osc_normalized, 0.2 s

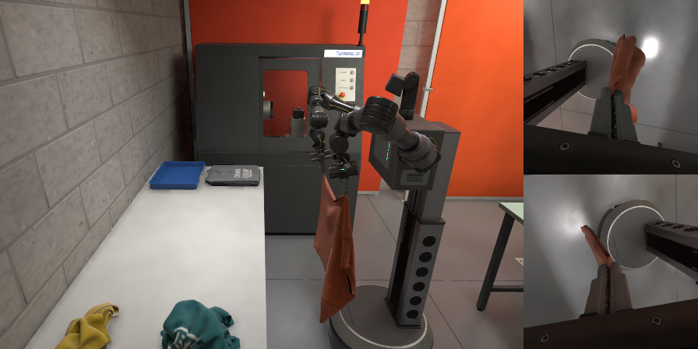R 346 -245 215, -24 0 -97, -97 0 24, 2. L 344 245 324, -23 6 -97, 96 -17 -24, 2. Base. Camera 702 1522 934, -1 -92 -39, -100 1 1

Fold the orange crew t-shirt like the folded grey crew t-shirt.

[0.000, 0.000, 0.000, 0.000, 0.000, 0.000, 0.93, 0.000, 0.000, 0.000, 0.000, 0.000, 0.000, 0.99, 0.003, 0.000, 0.000]
